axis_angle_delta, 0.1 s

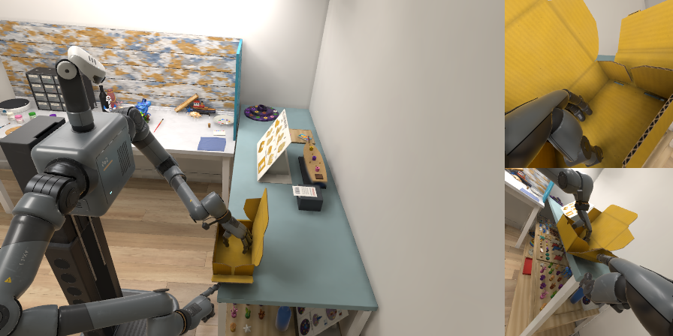R 453 -263 885, 18 23 -96, 57 76 30, 5, tips 39 71 101, 34 145 94, 6 41 64, -13 37 59. L 529 38 878, 0 -1 -100, -98 20 -1, 58, tips 15 -10 123, 27 -85 125, 6 -83 124, -16 -87 121. Base. Camera 576 -792 1838, -1 83 -56, 100 5 7

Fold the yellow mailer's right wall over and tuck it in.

right position: 1.4 3.6 2.7; rotation: 0.36 -0.20 0.91 5.0; gripper: 0.6; thumb: 0.0 0.0 -0.1; index: 0.1 0.4 -0.6; middle: 0.0 -0.1 0.0; ring: 0.0 0.0 0.0
left position: -0.1 0.2 -1.1; rotation: 0.42 0.69 0.59 0.2; gripper: 6.1; thumb: 0.1 0.1 0.1; index: -0.1 0.1 0.0; middle: 0.0 -0.2 0.1; ring: 0.0 0.0 0.0
base: 0.0 0.0 0.0
